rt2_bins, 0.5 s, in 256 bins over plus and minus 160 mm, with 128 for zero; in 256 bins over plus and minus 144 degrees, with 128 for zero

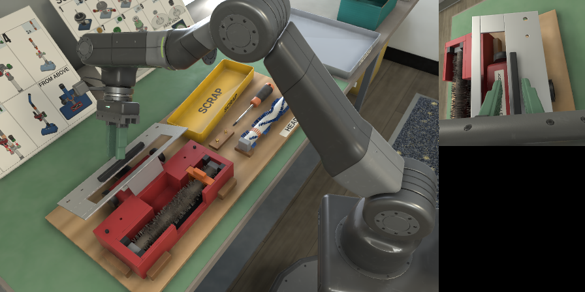R 667 -57 982, -2 65 -76, 84 -41 -36, 28. Base. Camera 306 434 1600, 15 -66 -74, -98 -19 -3

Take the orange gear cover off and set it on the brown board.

0 37 116 143 122 117 129 155 128 128 128
